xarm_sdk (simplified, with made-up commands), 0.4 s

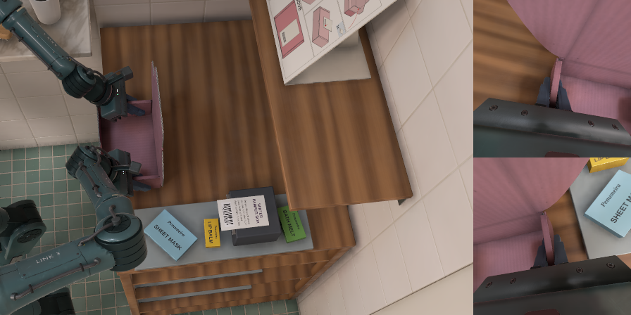R 475 -13 787, 59 -18 -79, -30 -95 -1, 9. L 541 186 793, 61 -17 -77, -30 -95 -3, 10. Base. Camera 315 -525 2156, 27 32 -91, 90 -43 11
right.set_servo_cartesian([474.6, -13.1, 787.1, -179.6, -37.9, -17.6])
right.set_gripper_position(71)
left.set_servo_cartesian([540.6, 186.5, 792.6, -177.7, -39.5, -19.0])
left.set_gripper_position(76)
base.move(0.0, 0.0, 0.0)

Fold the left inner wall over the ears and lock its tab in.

right.set_servo_cartesian([474.5, -14.2, 782.1, -179.7, -38.2, -17.5])
right.set_gripper_position(46)
left.set_servo_cartesian([539.7, 191.1, 773.6, -174.4, -38.1, -20.0])
left.set_gripper_position(193)
base.move(-0.1, -0.1, 0.0)
